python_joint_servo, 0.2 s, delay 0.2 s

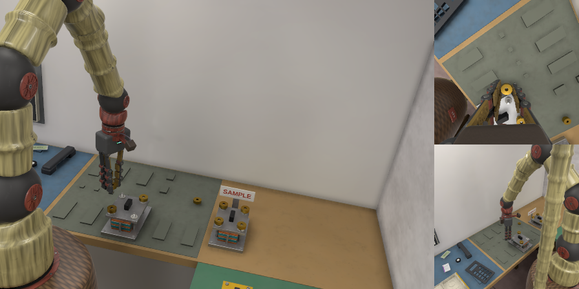R joints -16 5 36 107 0 31 -66, 467 124 88, 1 0 -100, 99 -15 1, 26. Torso joints 206. Base. Camera -430 -691 883, 78 41 -47, 52 -85 12
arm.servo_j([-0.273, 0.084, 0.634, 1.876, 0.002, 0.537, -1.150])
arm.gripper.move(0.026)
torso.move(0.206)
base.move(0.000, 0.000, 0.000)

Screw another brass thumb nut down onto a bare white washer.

arm.servo_j([-0.126, -0.021, 0.637, 1.984, -0.009, 0.540, -2.074])
arm.gripper.move(0.022)
